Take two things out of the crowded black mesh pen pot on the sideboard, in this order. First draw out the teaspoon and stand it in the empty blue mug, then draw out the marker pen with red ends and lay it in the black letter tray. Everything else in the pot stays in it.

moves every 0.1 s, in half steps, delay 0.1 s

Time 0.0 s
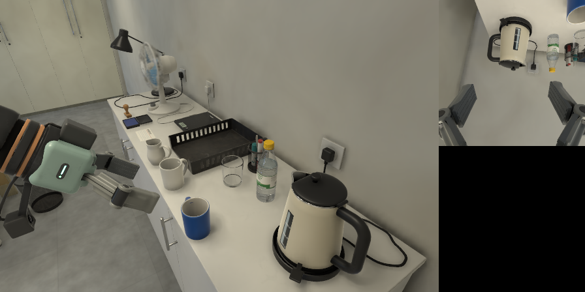C530 R470556322570564531449515585096e374523358

hold
B505502500
B517506500
B532512499
B542516499
B544516499
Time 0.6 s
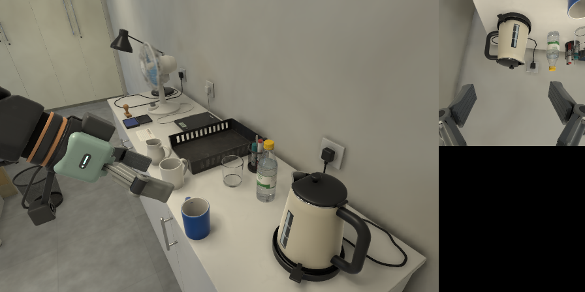C530 R477556331570564531449515585096e381523367

B536513500
B522508500
hold
hold
hold
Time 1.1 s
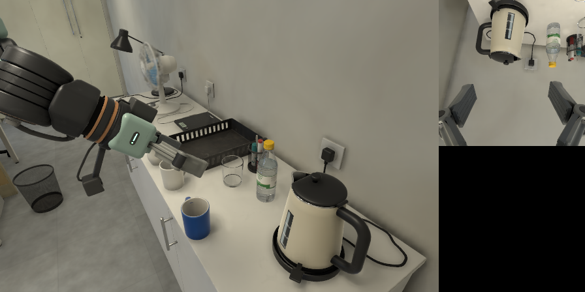C530 R484556339570564531449515585096e388523375

hold
hold
hold
R507494520490490497497
R514486543476478493488
R524478577459460487500
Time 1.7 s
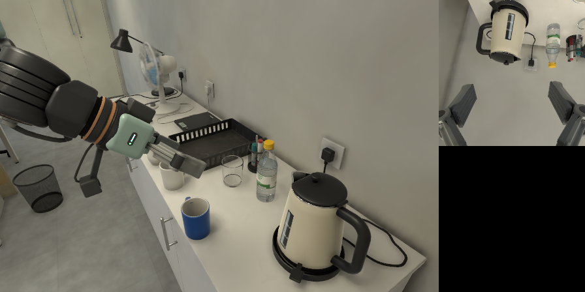C530 R484555341570565531446519582093e388523376

R532470600445446484486
R536466616437438481500
R538466617435436480487
R538468620435432480500
R540468621437432481488
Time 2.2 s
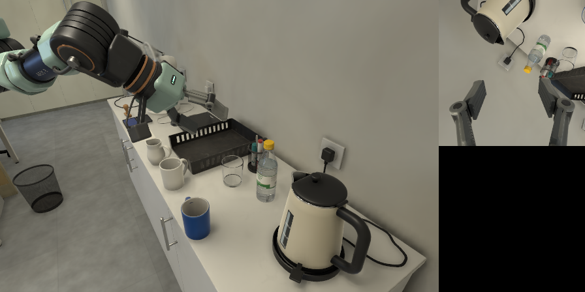C530 R493548368565571529424559527066e387524381

R538470620439432481500
R535474614443434483491
R531478597451442485500
R525484580460452488491
R527486588456446488500
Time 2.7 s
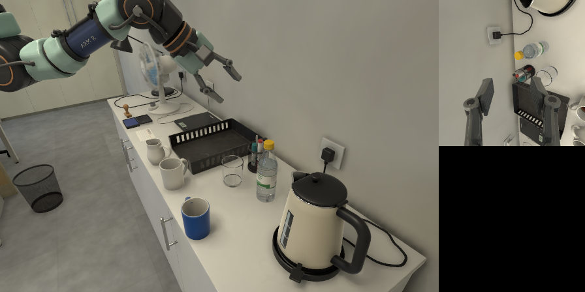C530 R502541396560576526439564454051e395522384

R534484604450436487488
R537486615446430485500
R538488620444426485488
R537488622444424485500
R539488618445424486488
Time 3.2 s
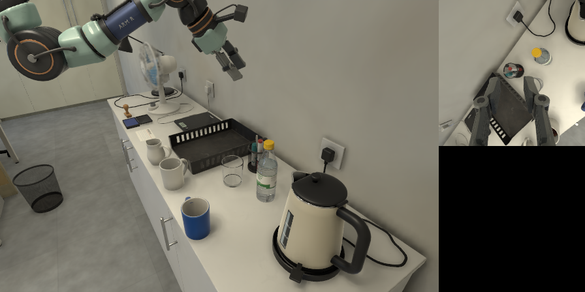C530 R510538423555580523488535407026e411517393

R537492615447424487500
R537492610451428489493
R528494591459442490500
R520496561474460494500
R509500528486478496500
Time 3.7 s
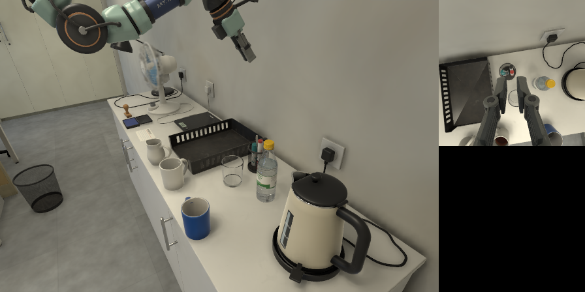C530 R519536450550584519546493411014e424508407

hold
hold
hold
R500500500
hold
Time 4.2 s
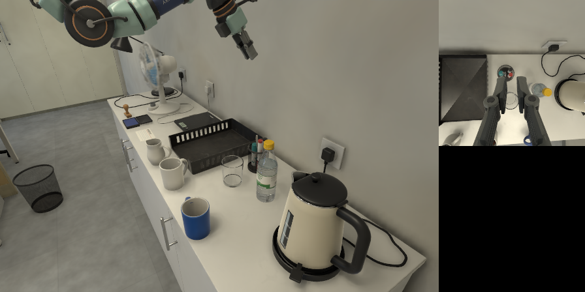C530 R520536452550585519551490415014e425507408

R500502500
R500510500e500508500
R500520500e500520500
R500530500e500532500
R500538500e500540500
R500546500e500544500
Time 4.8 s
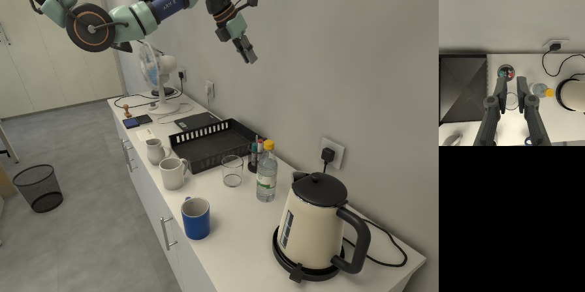C530 R520541452550585519551490415014e425513408

R498556499e498548499
R500554500e498546499
R500546500e500544500
R500542500e500544500
R500542500e500544500
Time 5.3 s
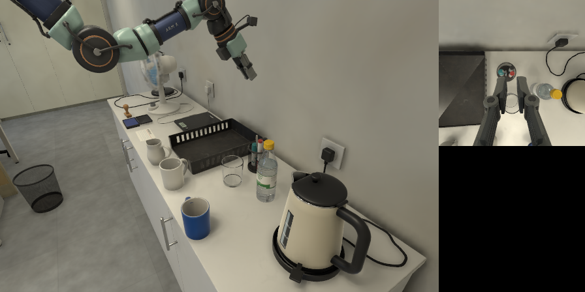C530 R520554452550585519551490415014e425525407

R500546500e500544500
R500542500e500544500
R500544500e500544500
R500542500e502544501
R500544500e500544500
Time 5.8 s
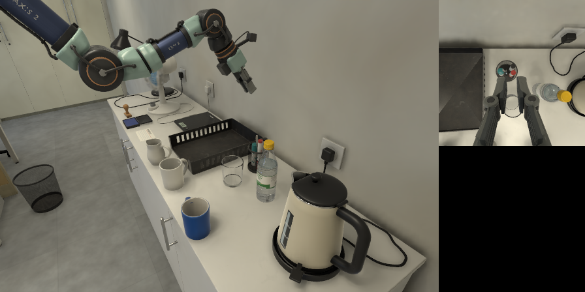C530 R520565452550585519551490415014e425536407

R500542500e500544500
R500544500e500544500
R500544500e500544500
R500544500e500544500
R500544500e500544500
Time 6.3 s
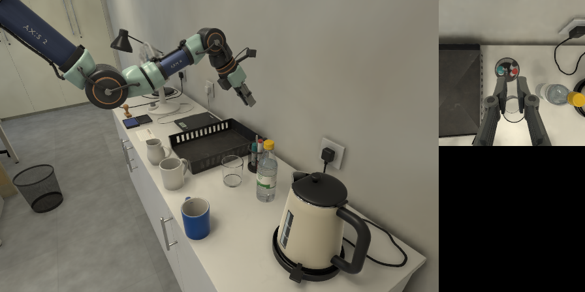C530 R520576452550585519551490415014e425547407

R500542500e500542500
R500542500e500542500
R500542500e500542500
R500542500e500542500
R500540500e502542501
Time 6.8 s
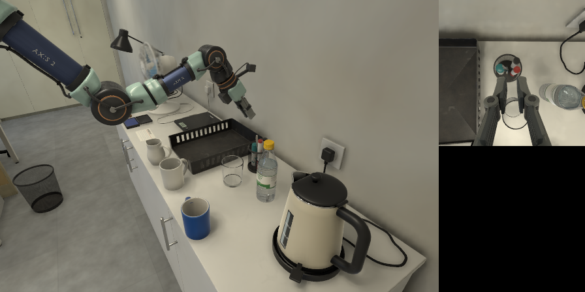C530 R520587452550585519551490415014e425558407

R500538500e502542501
R500532500e502542501
R500526500e503536502
R500516500e502522501
hold
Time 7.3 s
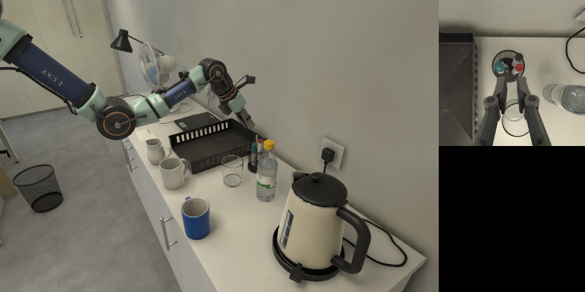C530 R520596452550585519551490415014e425567408

hold
R504510505
R506520513
R514536524
R518550532499502502500
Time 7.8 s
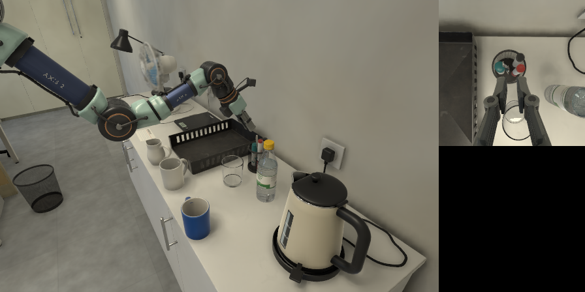C530 R521598454550585519551490415014e426566409

R523558532
R524554526
R523546516
R520538509
R515526506
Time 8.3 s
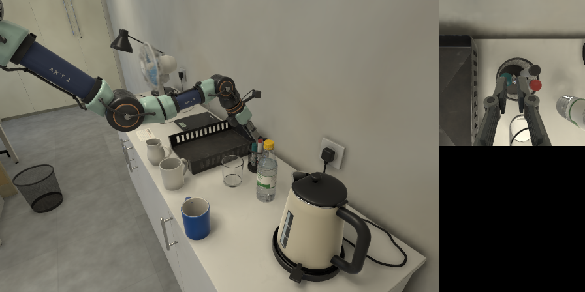C530 R526611460549585518550490414014e431561413

R510520503
R506510501
hold
hold
R500500500502500501486
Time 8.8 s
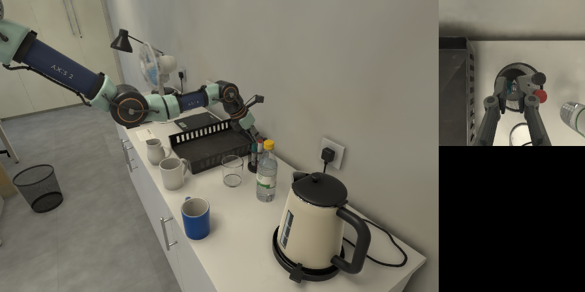C530 R528615461549585519550490414014e433559414

hold
R500500500
hold
hold
hold
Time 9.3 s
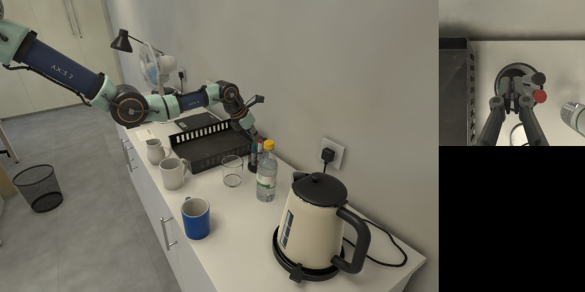C530 R528615461549585519550491414002e433559413

hold
hold
R500488500
R500474500
R502458501
R502444501
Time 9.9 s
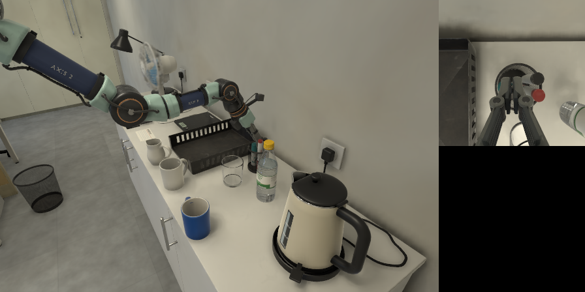C530 R528611461549585519550491414002e433560413

R500430500
R500422500
R500414500
R502414501
R495414497
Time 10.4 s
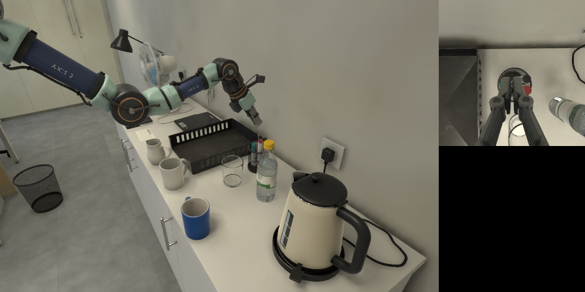C530 R528592461549585519550491414002e434558414

R488422493
R484442491
R490464494
R495482497
R498494499
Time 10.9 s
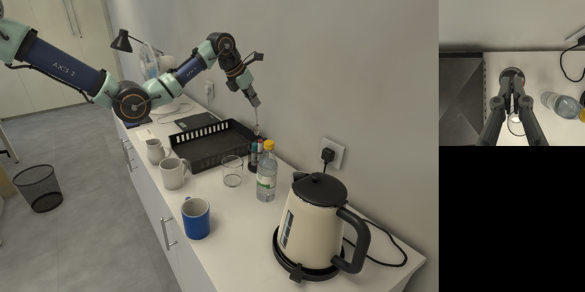C530 R526577459549585519550491414002e435557415

hold
hold
R489502484498502499500
R473502463498506499500
R454506436500510500500
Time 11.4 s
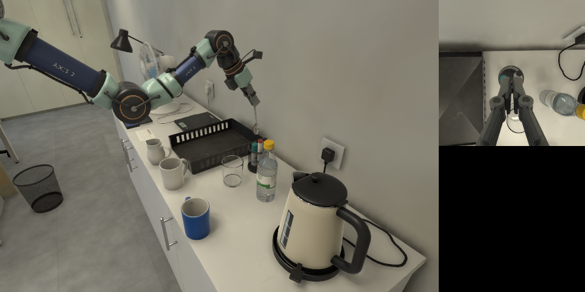C530 R523577456549585518549490413002e433559413

R442508417501514498500
R435510406500514500500
R433512405500516500500
R435510406499516502500
R434512408497516501500
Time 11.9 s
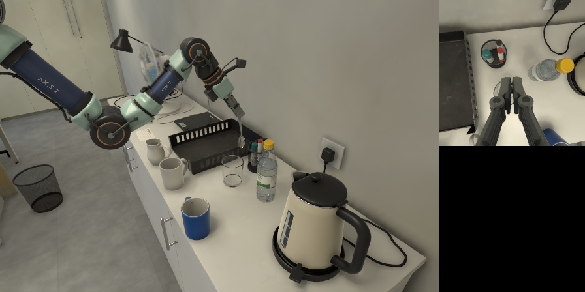C530 R507579434552584513538491408002e419573401

R435514406497516501500
R433516405500516500500
R432516402500516500500
R433518405499516502500
R434518408499516502500
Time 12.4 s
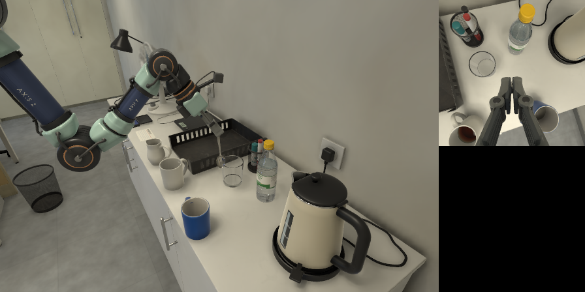C530 R490582410554584506525491404002e401581390

R434518408498516499500
R431520404498516499500
R436520409498516499500
R449518426499514502500
R465512449499510502500
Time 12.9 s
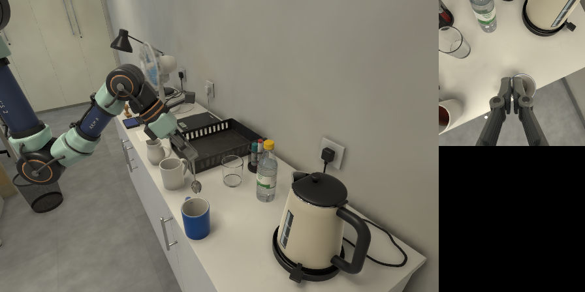C530 R474587388554584499513491401002e382584384

R481506473
hold
hold
hold
R510512499
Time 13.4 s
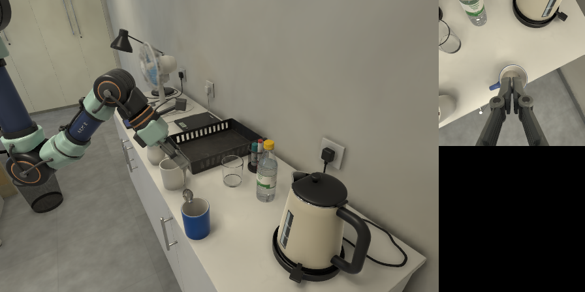C530 R472587384554584497511490401002e379584384

R516528500
R519550504497500498500
R513570510492500498500
R505582512489500498500
R500580512489498498500
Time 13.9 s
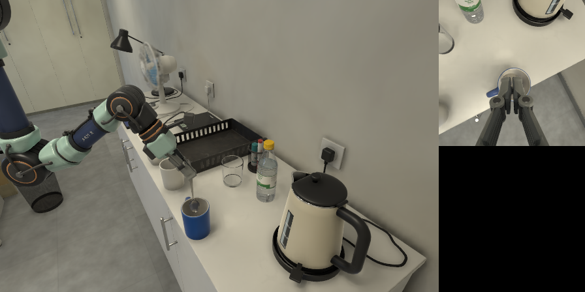C530 R475601386554584493510486402002e374584384

R497570510491498499500
R496552507494500499500
R498536503
R499524502500500500526
R500514500
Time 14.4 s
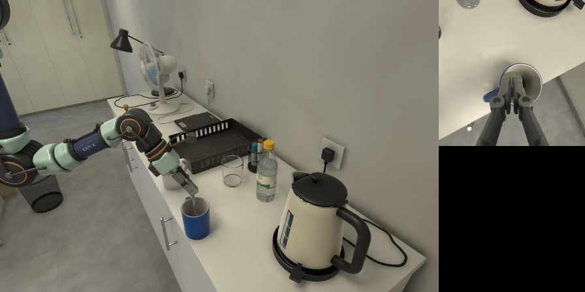C530 R475614387555583490511481402003e369584383

hold
hold
hold
hold
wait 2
R498480499
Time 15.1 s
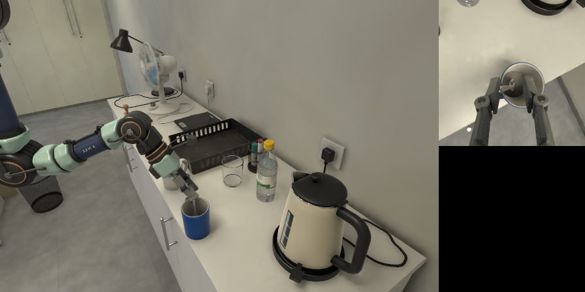C530 R475614387555583490511481402032e369584383

R497458501
R496432502
R500420512500498500500
R521432536503492499500
R547452562506486501500
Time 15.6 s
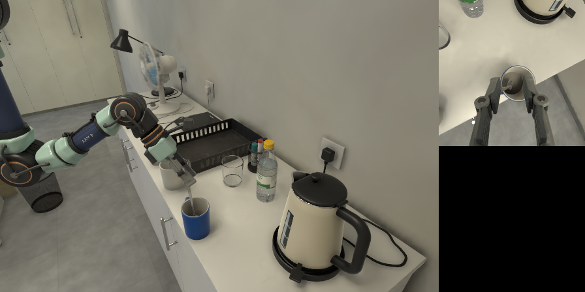C530 R475599390556583492513482402032e375584383

R563476582508482502500
R570488590511478502500
R568500589511478502500
R570502590511480502500
R572504591509480501500
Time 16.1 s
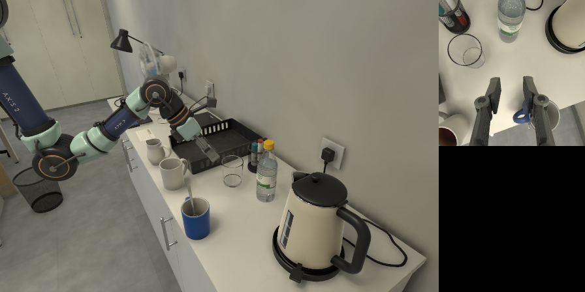C530 R492596411554584507529489405032e395582389

R571508593509480501500
R570510590511480502500
R570510590511482502500
R569512587509482501500
R564512584509484501500
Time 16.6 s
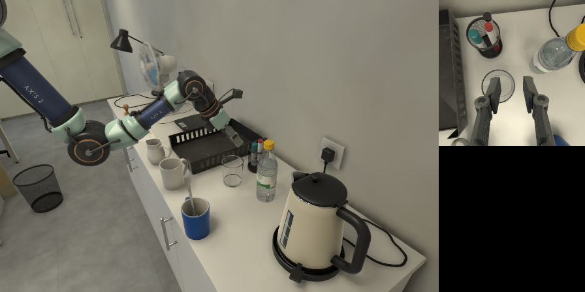C530 R510598435550584522544497410032e414576397

R551510567507486500500
R538508550505490499500
R518506525
R507502509
hold
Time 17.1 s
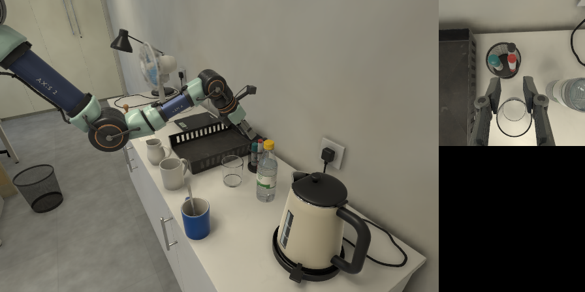C530 R519600445549583528550500414032e422571401

hold
hold
hold
R501502498
hold
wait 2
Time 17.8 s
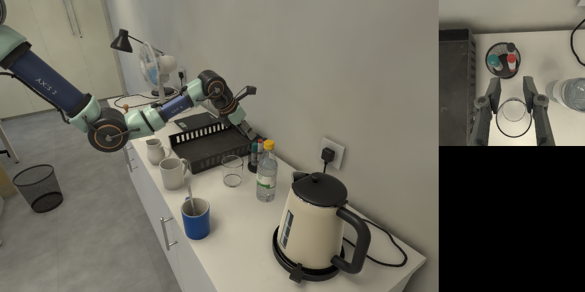C530 R519600445549583528550500414032e422571401

R507512504
R517526510
R531542518
R540554523
R538556522
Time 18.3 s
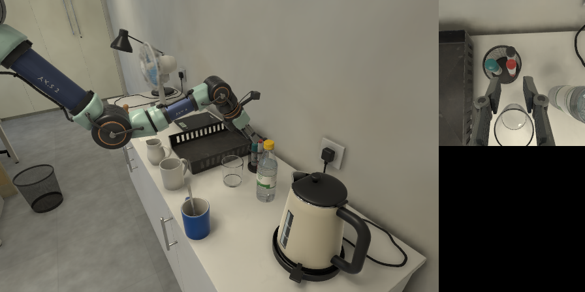C530 R524608448548583528550500414032e426568403

R531548518
R521534512
R513524510
R506512506
hold
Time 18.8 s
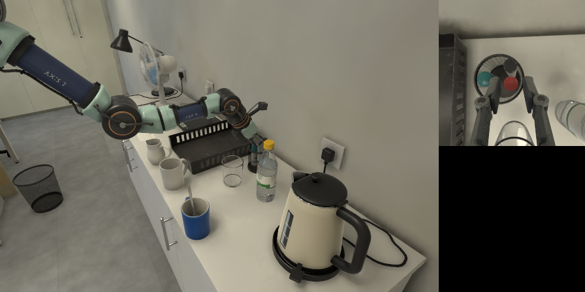C530 R529617452549583528550500414032e431564406

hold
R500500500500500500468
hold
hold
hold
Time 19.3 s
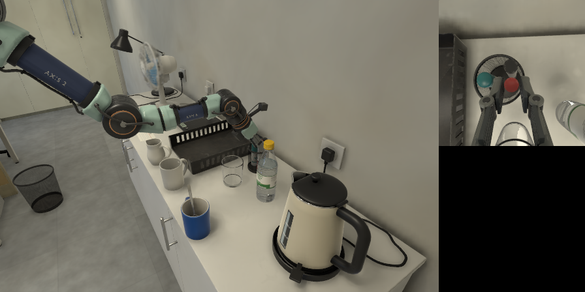C530 R529617452549583528550500414016e431564406

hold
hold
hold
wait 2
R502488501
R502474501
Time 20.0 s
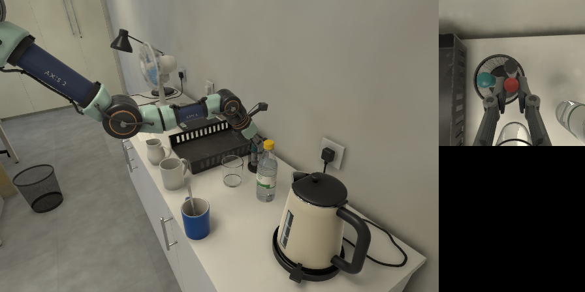C530 R529617452549583528550500414015e431564406

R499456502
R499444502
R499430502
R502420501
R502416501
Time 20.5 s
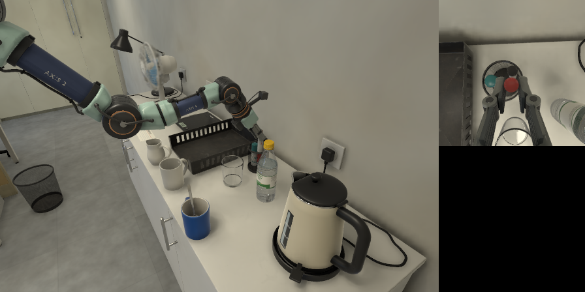C530 R529603452549583528550500414017e431564406

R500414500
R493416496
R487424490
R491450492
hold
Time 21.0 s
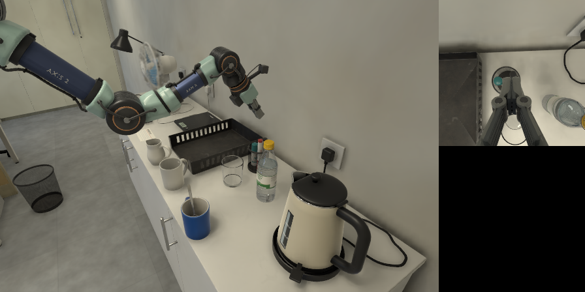C530 R528582451549582528550500414000e433562407

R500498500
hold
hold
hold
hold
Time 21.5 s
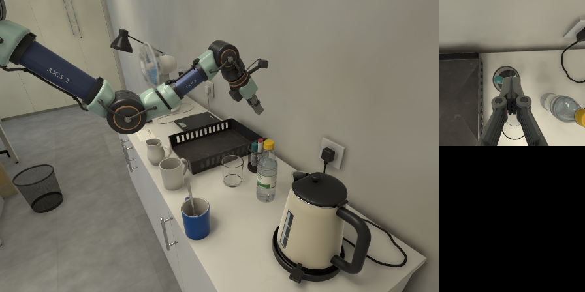C530 R528581451549583528550500414000e434561407

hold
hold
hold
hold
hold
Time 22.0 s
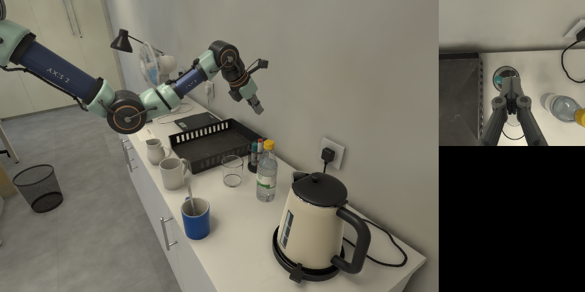C530 R528581451549583528550500414000e434561407

hold
hold
R491516495500500500532
R483538490
R469566482
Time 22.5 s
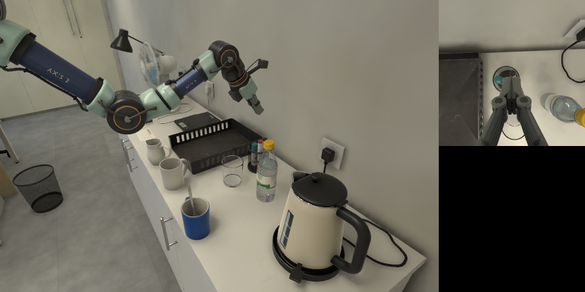C530 R527583450549583528550500414004e432563406

R462580478
R464574479
R474554485500498500500
R490524494
R495510497
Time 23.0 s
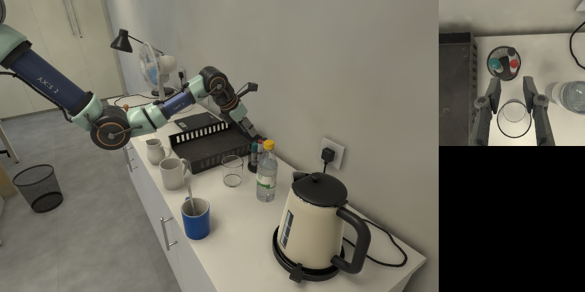C530 R519599446548583529551500414032e422571401

R500500500
hold
hold
hold
hold
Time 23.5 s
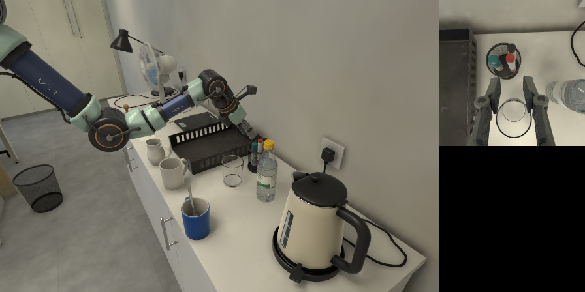C530 R519600445548583529551500414032e422571401

hold
hold
R501500503
R504506505
R513516510
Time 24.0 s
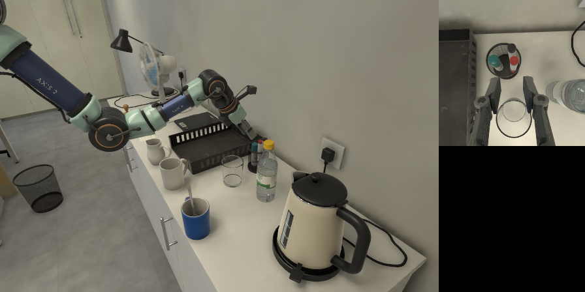C530 R519600446548583529551500414032e422571402

R524532514
R537550524
R539558525
R533552522
R523540516
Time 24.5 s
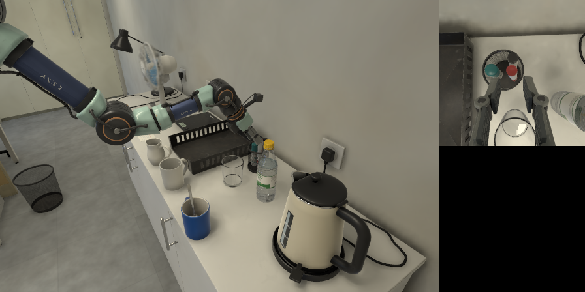C530 R527610451548583529551500414032e429566405

R516530512
R510518506
hold
hold
hold
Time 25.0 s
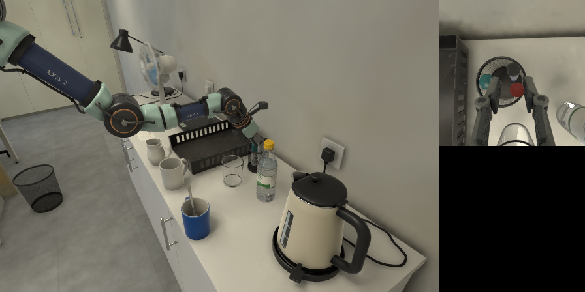C530 R530616453548583529551500414032e431563406

R500502500500500500468
hold
R500500500
hold
hold
